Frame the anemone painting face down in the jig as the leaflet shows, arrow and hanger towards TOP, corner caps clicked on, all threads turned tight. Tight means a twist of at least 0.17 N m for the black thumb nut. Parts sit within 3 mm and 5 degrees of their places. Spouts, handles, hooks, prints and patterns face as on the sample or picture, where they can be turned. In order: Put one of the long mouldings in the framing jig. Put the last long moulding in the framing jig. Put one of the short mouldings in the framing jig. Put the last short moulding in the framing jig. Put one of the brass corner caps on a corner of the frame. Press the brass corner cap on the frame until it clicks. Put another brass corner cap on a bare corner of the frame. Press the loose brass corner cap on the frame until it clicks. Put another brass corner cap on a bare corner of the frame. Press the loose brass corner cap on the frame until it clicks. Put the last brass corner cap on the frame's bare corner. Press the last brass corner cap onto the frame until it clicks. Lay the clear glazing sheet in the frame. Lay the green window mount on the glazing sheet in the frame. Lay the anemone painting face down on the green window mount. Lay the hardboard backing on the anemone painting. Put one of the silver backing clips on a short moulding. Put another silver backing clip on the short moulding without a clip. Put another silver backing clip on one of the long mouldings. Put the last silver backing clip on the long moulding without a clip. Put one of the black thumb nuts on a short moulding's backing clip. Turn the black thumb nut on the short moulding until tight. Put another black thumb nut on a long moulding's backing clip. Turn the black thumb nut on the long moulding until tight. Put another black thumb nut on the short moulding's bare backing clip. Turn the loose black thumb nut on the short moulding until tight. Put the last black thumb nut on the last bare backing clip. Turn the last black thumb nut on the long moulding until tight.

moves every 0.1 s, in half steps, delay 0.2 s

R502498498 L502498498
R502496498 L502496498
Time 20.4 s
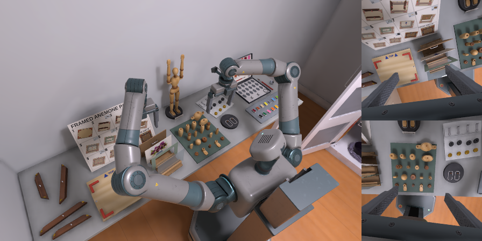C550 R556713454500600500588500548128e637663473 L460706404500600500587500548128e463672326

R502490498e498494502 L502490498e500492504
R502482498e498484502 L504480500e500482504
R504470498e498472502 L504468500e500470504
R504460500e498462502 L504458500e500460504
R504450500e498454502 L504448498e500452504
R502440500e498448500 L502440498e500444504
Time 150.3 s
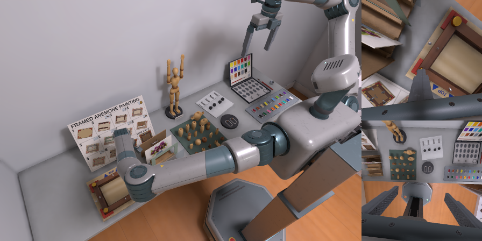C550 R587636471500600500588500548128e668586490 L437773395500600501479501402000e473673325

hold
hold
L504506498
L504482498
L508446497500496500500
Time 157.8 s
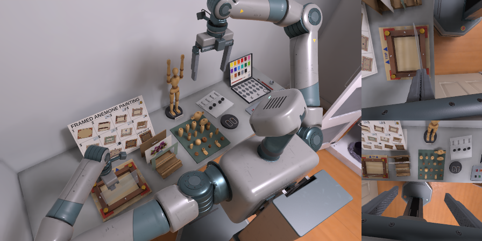C550 R528636426501600500588499548128e610586445 L430735345501600500566500424001e423661261

hold
hold
hold
hold
hold
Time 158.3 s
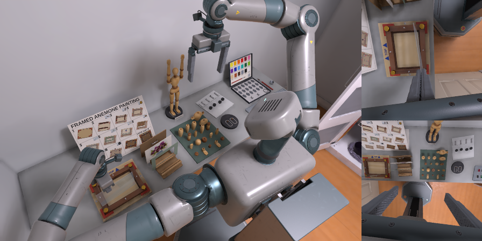C550 R526636425500600499588500548128e607587443 L428735343500600500565500424001e419661259

hold
hold
hold
hold
hold
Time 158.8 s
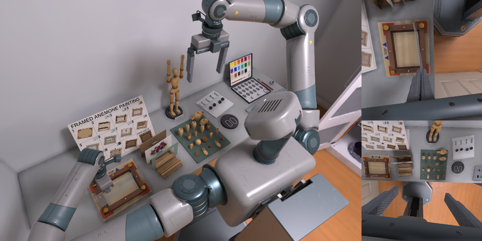C550 R525636424501600500588500548128e607586442 L427735342500600500566500424001e420661258

hold
L497500516490502493500
L491500533479504484500
L486502551470508478500
L484506559464508473500
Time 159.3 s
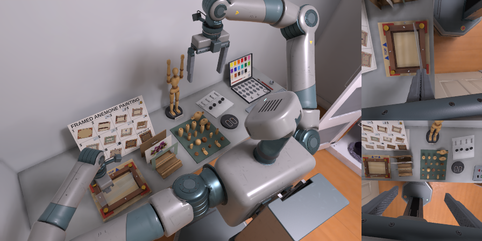C550 R526636424500600500588500548128e607586442 L427735343501600499565499424001e419661259

L486518555462510471500
L491530545462510471500
L495540534464508473500
L498542526468508476500
L499532516
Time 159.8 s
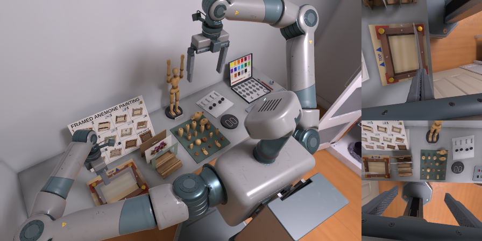C550 R525636424501600500588500548128e607586442 L423738353518595476558470425001e409670284

L501518508489504491500
hold
hold
hold
hold
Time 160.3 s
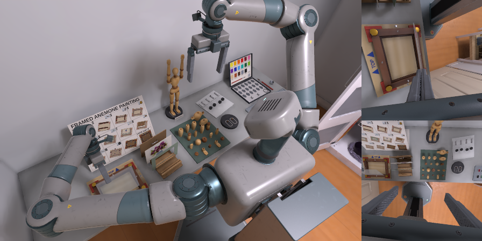C550 R525636424500600500588500548128e607586442 L423744356528588462551453428001e407676297

L500508506498502506500
L499518514495504510500
L501524518493506512500
L501526516491506511500
L501528512
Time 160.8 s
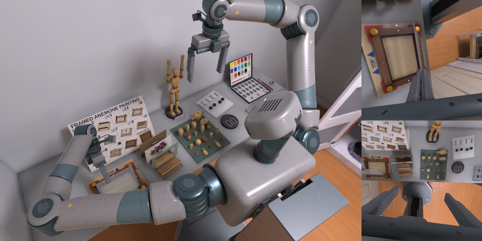C550 R526636424500600500588500548128e607586442 L422745357525588461552453428001e407677299

L502528504
L502522502
L504512498
L508504501
L510500503
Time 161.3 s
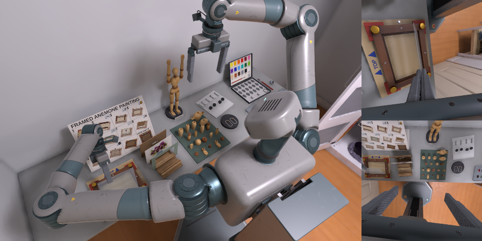C550 R526636424500600500588500548128e607586442 L422751359520588457552453429001e407680304

L510500501502498498500
L504504494504496494500
L499510488507494490500
L493512483509492489500
L495510484
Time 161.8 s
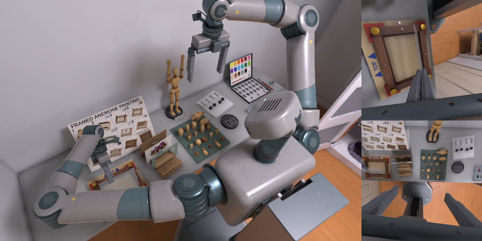C550 R526636424500600500588500548128e607586442 L423752359521588458552453429001e407680304

L499506486
L503502488
L507500488
hold
hold
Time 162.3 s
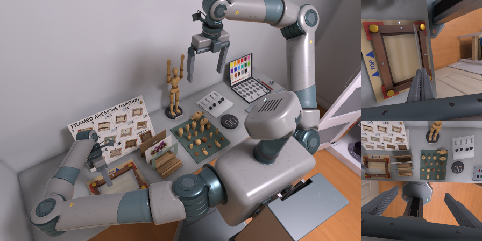C550 R526636424500600500588500548128e607586442 L422754357527588462552453429001e408680298

hold
hold
L493508510498500500524
L484518523498500500525
L477528534e499514546
